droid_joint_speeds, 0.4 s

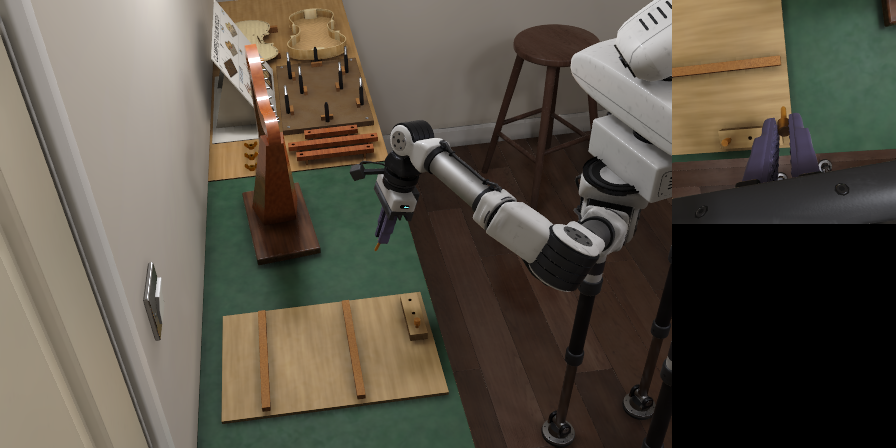R joints -44 111 69 113 -102 -93 113, 685 -133 179, 29 -3 -96, -12 -99 -1, 11. Torso joints 515. Camera 1131 997 1166, -23 -75 -62, -94 34 -7

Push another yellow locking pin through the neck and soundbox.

[0.44, 0.02, -0.15, 0.10, 0.95, -0.05, -0.44, 1.00, 0.002]
